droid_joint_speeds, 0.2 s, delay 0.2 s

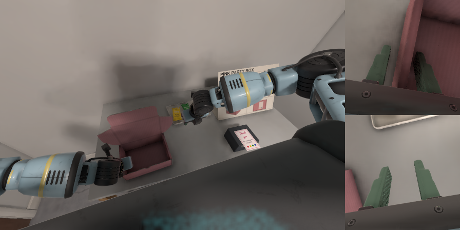R joints 109 45 -122 112 63 -56 75, 476 -227 904, 32 2 -95, 4 -100 0, 35. L joints 89 32 -121 118 28 -70 110, 401 138 814, 48 0 -88, 2 -100 1, 35. Torso joints 495. Base. Head -17 49. Camera 119 -23 1416, 63 -19 -75, -30 -96 0

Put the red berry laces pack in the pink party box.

[-0.09, 0.00, -0.04, -0.79, 0.36, 0.47, -0.79, 0.57, 0.66, 0.29, -0.10, 0.45, 0.60, 0.40, -1.01, 0.68, -0.005, 0.000, 0.000, 0.00, 0.00, 0.00]
